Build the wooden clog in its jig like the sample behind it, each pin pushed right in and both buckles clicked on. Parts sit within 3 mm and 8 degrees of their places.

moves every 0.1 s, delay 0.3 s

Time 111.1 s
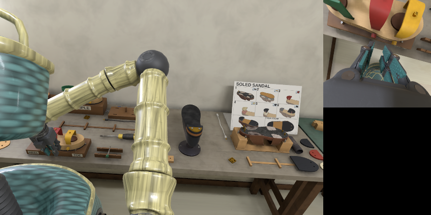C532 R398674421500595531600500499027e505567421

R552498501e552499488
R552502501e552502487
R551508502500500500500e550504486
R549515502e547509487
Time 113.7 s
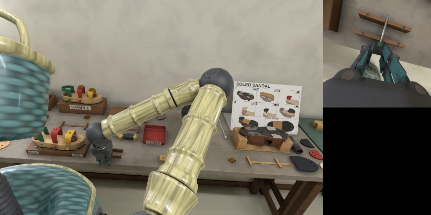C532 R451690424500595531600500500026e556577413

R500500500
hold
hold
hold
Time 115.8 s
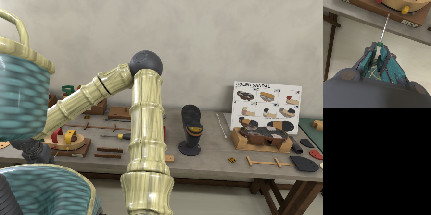C532 R389682403501595530600499500012e489571422

R476500513e485506500
R488500516e495505501
R496499515e502504502
R500499509
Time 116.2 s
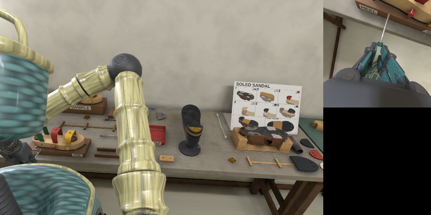C532 R373682405501595530600499500012e476574421

hold
hold
hold
hold
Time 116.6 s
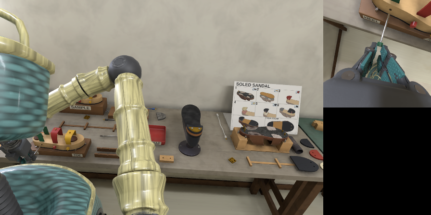C532 R372682409500595530600500500012e476575421

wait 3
R500500503
R500501505501499500500
R500501507
R500500507
R501499507
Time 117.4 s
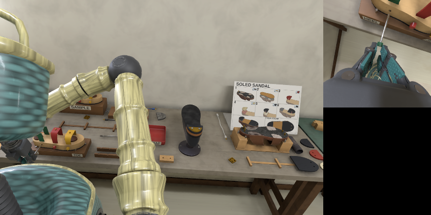C532 R372682410500595531600500501012e476575421

R501500508
R501500512e503504502
R500500515e504505503
R500500519e506505503
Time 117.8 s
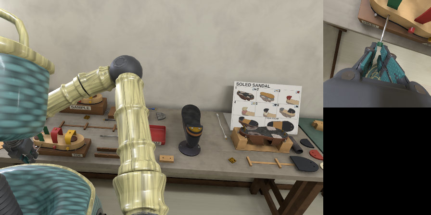C532 R372682414500595531600500501012e477575422

R501500521
R501500520
R501499517
R500499512
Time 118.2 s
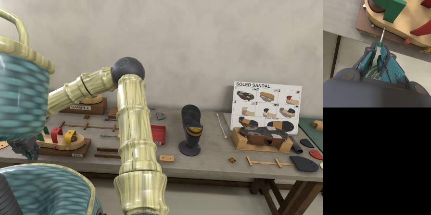C532 R372682422500595531600500501012e480577423

R500500508e502504502
R500500504
hold
R500499500
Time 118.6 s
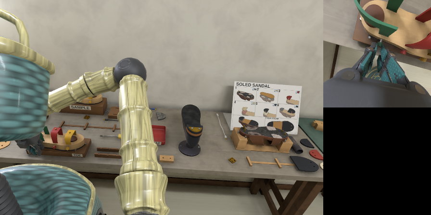C532 R372682428500595531600500501012e481578424

hold
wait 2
R500500500500500500513
hold
hold
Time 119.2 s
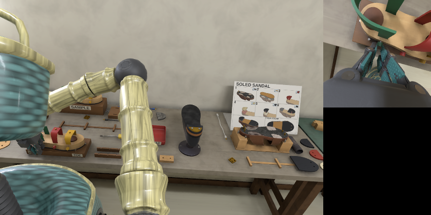C532 R372682428500595531600500501012e481578424

hold
hold
hold
R500499499500500500474
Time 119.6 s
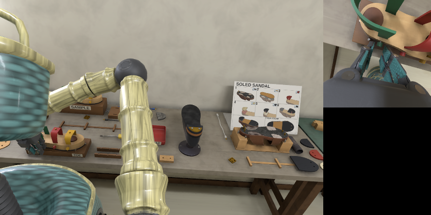C532 R372682428500595531600500501025e481578424

hold
R500500500
hold
hold
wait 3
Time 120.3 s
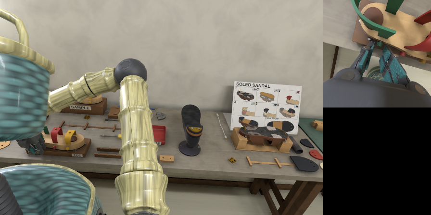C532 R372682428500595531600500501025e481578424

hold
R500500501
hold
R500499501
R500500501
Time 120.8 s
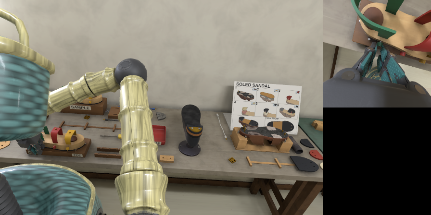C532 R372682428500595531600500501012e481578424

hold
R500500500500500500513
hold
hold
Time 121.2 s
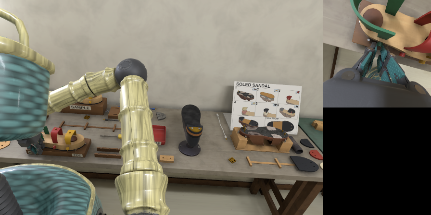C532 R372682428500595531600500501012e481578424

hold
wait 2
R499497491
R499492484
R499476486e502487495
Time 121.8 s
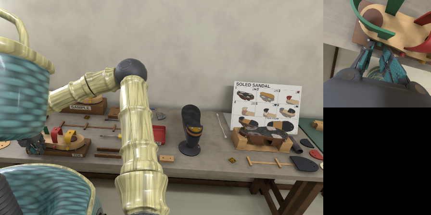C532 R372682428500595531600500501026e481578424

R500462493500501500500e507482493
R503453503499506500500e509478491
R504453510498513500500e508479491
R507466519498522501500e505487494
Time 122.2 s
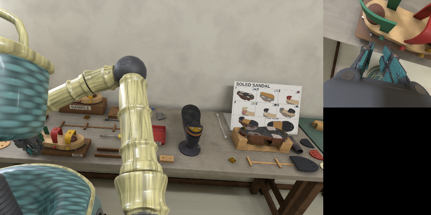C532 R372672423500595531600500501026e482572421

R510482526497529501500e501495498
R511491529497533502500e499498499
R510493529497533502500e498501500
R510494527497533501500e498503501
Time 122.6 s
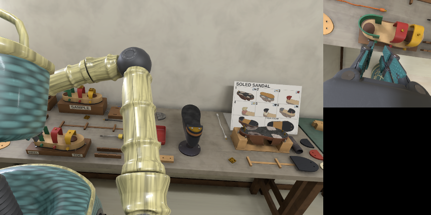C532 R374658429506596528597501476026e485566419

R510494527498533501500e498503501
R511496528499532502500e499503502
R511498528499532503500e501504502
R510500528499533503500e501506503
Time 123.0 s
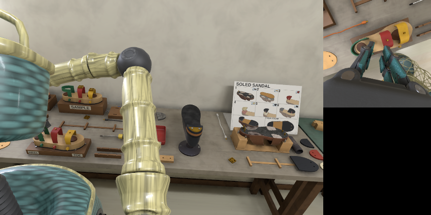C532 R378655442516597517573500431026e484567419

R510502528499533503500e501506503
R510504528500532503500e502506503
R510504528501532503500e502506503
R510504528501532503500e503506503
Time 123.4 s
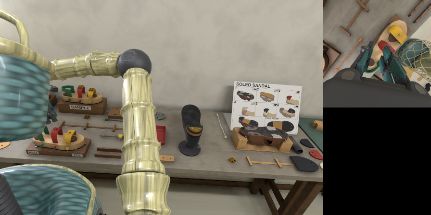C532 R383654456518598505524500403026e485570421

R510504528501532503500e503507504
R510505528501533503500e503507503
R509505528501533504504e503507503
R510505528502532503500e502506503
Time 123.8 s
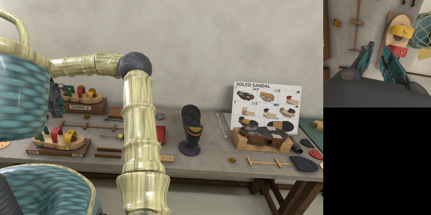C532 R386656468514599498480501402026e486573422

R510504528502532502509e501504502
R509504528503532502500e500504502
R509505528503532501506e499503500
R510505528503533501500e497504501
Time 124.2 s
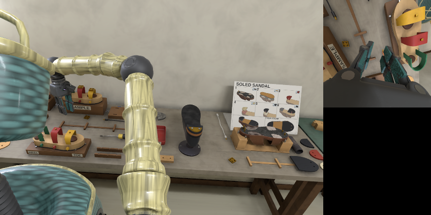C532 R390658480508600494435500424033e486576424

R510504528504533501505e497503501
R510505528504532501500e496504501
R510507528504532501500e495506502
R509519526503530501500
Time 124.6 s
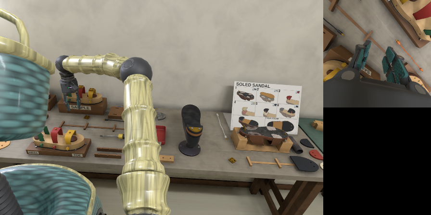C532 R394660493503600495406501465045e485578424

R508531522503525501500
R505538514502515500500
R501538505501506500500
R500529500e500515505
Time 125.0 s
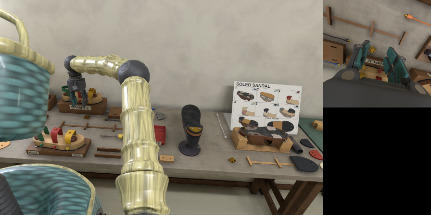C532 R397667505500600499401500512048e482583426

R500519500e502511503
R500509500e501506502
hold
hold
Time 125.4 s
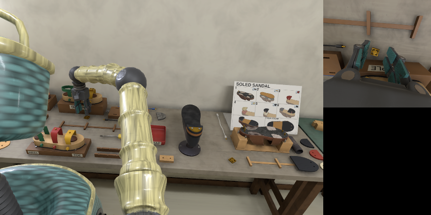C532 R398682508500600500402500522048e481590428

hold
hold
hold
hold
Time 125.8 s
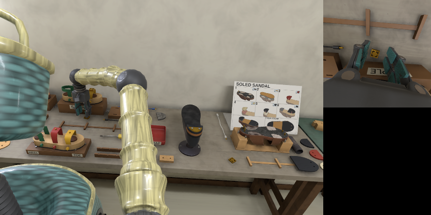C532 R398683508500600500402500521048e481590428

R501506501500501500490
R502512503500502500500
R501516503
R500516501500501500500
R500514500
